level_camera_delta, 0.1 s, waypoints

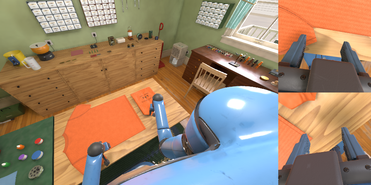R 134 800 462, 1 100 0, 99 -1 -12, 67. L -261 815 185, -12 96 23, 88 0 48, 73. Base. Head -29 49. Camera 946, 0 74 67, 100 1 0

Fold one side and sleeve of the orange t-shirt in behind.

R462527478500525500493 L475522448504500503494 B500499500 E499501
